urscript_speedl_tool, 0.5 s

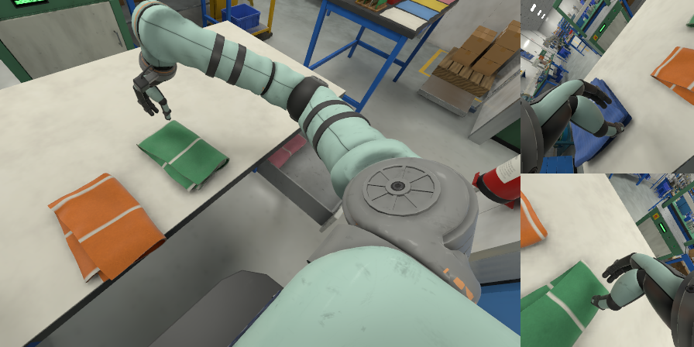R -196 380 407, 18 98 -11, -85 21 48, 37, tips 13 15 104, 18 64 105, 3 64 105. L -410 305 15, 0 100 0, 67 0 -74, 40, tips 13 -13 104, 18 -65 105, 3 -66 105. Base. Head -43 49. Camera 1307, 11 83 55, 99 -13 0

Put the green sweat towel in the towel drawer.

speedl(in_tool([0.000, 0.001, 0.000, 0.00, 0.00, 0.00]), a=5) # right
rq_move(139) # right
set_thumb([0.000, 0.000, 0.000]) # right
set_index([0.000, 0.000, 0.000]) # right
set_middle([0.000, 0.000, 0.000]) # right
speedl(in_tool([-0.001, -0.001, 0.001, 0.00, 0.00, 0.00]), a=5) # left
rq_move(129) # left
set_thumb([0.000, 0.000, 0.000]) # left
set_index([0.000, 0.000, 0.000]) # left
set_middle([0.000, 0.000, 0.000]) # left
set_base([0.122, 0.167, -0.290])
set_head([0.00, 0.00])
